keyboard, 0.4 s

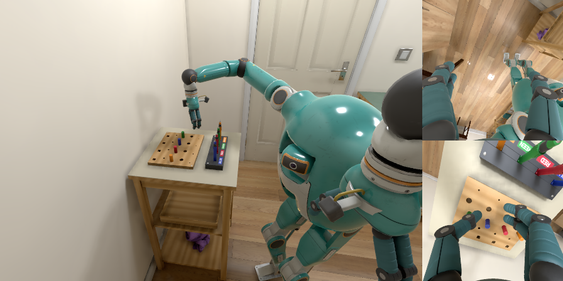R -87 540 966, 5 100 -4, 35 -5 -93, 38, tips 0 -28 145, 12 27 147, -12 27 147. L 203 322 187, 0 100 0, -26 0 97, 126, tips 0 75 145, 12 -74 147, -12 -74 147. Base. Camera 1525, 0 55 83, 100 1 0

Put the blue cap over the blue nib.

R> a71 f39 s9 i1 j2 x1
